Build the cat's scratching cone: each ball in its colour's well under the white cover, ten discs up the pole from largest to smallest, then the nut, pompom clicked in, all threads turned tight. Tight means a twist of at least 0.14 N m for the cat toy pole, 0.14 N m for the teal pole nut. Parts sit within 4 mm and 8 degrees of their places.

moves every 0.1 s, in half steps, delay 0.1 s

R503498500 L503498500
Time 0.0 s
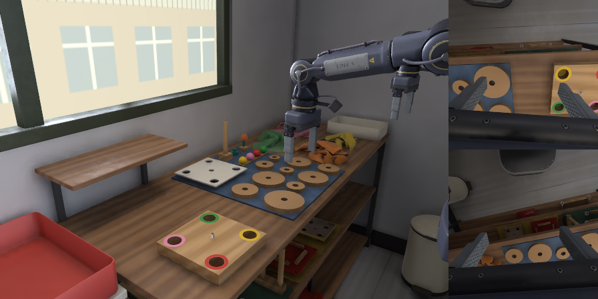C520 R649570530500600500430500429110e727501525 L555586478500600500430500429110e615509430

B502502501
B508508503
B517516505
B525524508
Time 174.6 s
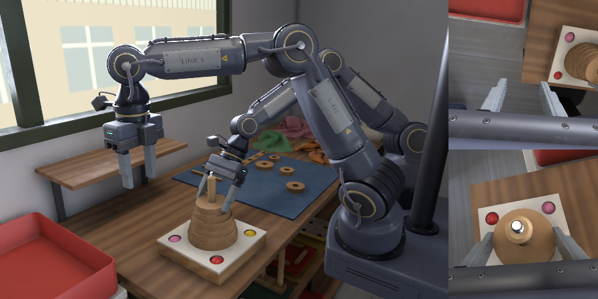C520 R492613456460582459429500570088e577528512 L458574411501600500557500582050e534511428

hold
hold
hold
hold
R518488516
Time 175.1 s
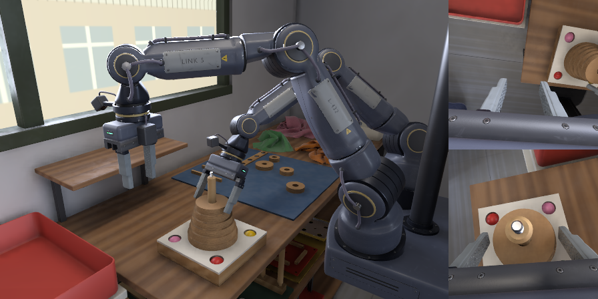C520 R492613456460582459429500570106e577528512 L458574411501600500557500582050e534511428

R532476533
R537466559
R536468574500500500492
R535476594
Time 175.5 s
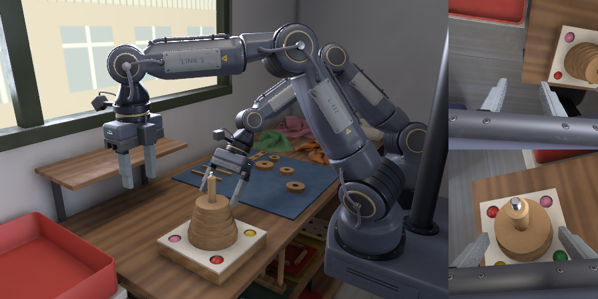C520 R497609462460582459429500570106e582524517 L458574411501600500557499582050e534511428

R535490600500498500500
R536500608e542504579
R535506605500496500500
R536510608
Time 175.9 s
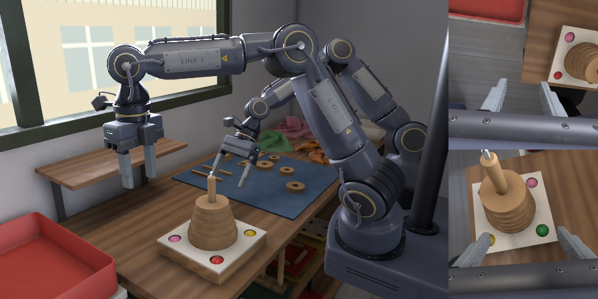C520 R503607482460582459428500570098e592521531 L458574411501600500557499582050e534512428

R534510604
R536514608500498500500
R534514607
R536518608500498500500e539522558
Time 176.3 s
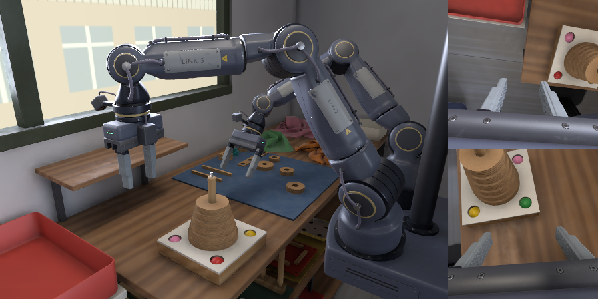C520 R510609504461582458427500568098e601524545 L458574411501600500557499582050e534512428

R535518605e539524555
R535518603500498500500
R535520603
R537524607500498500500
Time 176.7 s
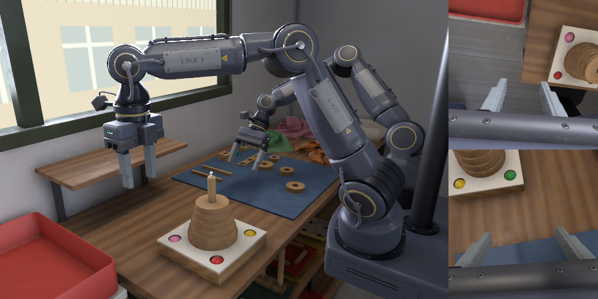C520 R517613526461582458426500567098e609528556 L458574411501600500557499582050e534511428

R537526604
R537528604501498498500
R540528604e525538538
R539530601500498500500
